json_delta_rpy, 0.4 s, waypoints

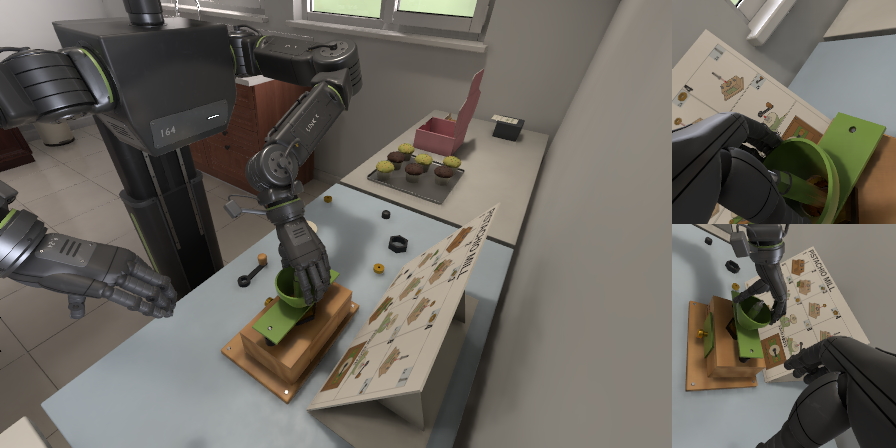R 437 -345 272, 0 1 -100, 66 75 0, 81, tips 13 -10 103, 18 89 104, 3 90 105, -11 90 102, -24 88 86. L 519 -123 163, 0 1 -100, -94 35 1, 78, tips 12 8 104, 18 -82 105, 3 -83 105, -10 -78 102, -24 -78 90. Base. Camera 771 -409 591, -42 67 -62, 83 56 4

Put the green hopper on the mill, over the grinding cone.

{"right": {"position": {"x": 0.1, "y": 0.0, "z": 0.0}, "rotation": {"roll": 0.2, "pitch": 0.0, "yaw": -0.3}}, "left": {"position": {"x": -0.5, "y": 0.5, "z": -5.2}, "rotation": {"roll": -0.4, "pitch": -0.4, "yaw": 0.4}, "grip": 0.79, "thumb": {"thumb_x": -0.7, "thumb_y": -30.1, "thumb_z": 3.1}, "index": {"index_x": -1.0, "index_y": 17.4, "index_z": 2.0}, "middle": {"middle_x": 1.0, "middle_y": 11.8, "middle_z": -0.4}, "ring": {"ring_x": 0.5, "ring_y": 4.7, "ring_z": 0.1}}, "base": {"forward": -0.1, "left": -0.1, "turn_left": 0.0}}
